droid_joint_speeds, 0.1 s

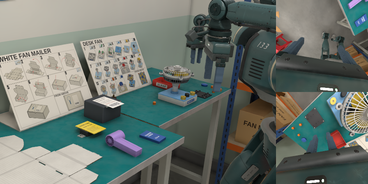R joints 53 122 -71 101 -73 74 42, 197 -622 180, -1 0 -100, 89 46 -1, 28. L joints -18 125 43 121 -51 89 -130, 329 256 345, 0 0 -100, 0 -100 0, 110. Torso joints 397. Base. Camera 621 1357 679, -7 -94 -33, -100 4 8

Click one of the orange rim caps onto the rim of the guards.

[0.16, 0.00, -0.76, -0.48, 0.10, -0.45, -1.11, 0.74, 0.01, 0.00, 0.00, 0.00, 0.00, 0.00, 0.00, 0.00, -0.001, 0.000, 0.000, 0.00]
